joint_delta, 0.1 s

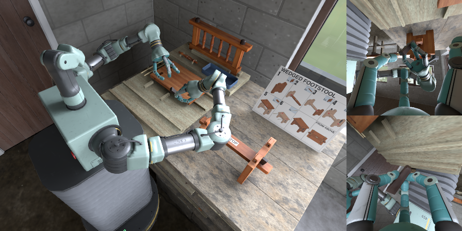R joints 82 27 -76 79 -85 99 -23, 492 -20 994, -38 63 -68, -76 -63 -15, 14, tips 0 -21 147, 9 7 145, -10 8 145. L joints 73 36 -50 94 -98 103 45, 490 74 1068, -16 -75 -64, 91 15 -40, 88, tips 0 103 135, 23 -13 147, -23 -13 147. Torso joints 336. Base. Camera -39 -584 1790, 42 47 -78, 77 -64 2

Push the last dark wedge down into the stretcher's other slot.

R485501510496511496434486t500515493i501490498m499490498 L500500500500500500500499t500499501i500500500m500500500 B500500500
